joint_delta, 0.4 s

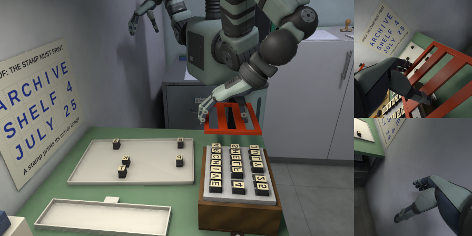R joints 170 41 89 142 80 -41 14, 282 -140 251, 0 0 -100, 100 0 0, 81, tips 13 -10 103, 18 89 104, 3 90 105, -11 90 102. L joints 160 14 -91 128 -73 -37 -73, 248 422 121, 0 -4 -100, -88 47 -2, 81, tips 13 11 103, 18 -91 103, 3 -91 103, -10 -91 102. Torso joints 606. Base. Camera 547 906 425, -30 -83 -47, -93 37 -5

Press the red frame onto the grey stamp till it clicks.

R500500501502499500502500 L513627585266502481632494t497476502i500520504m500505501r500508502 B500500500
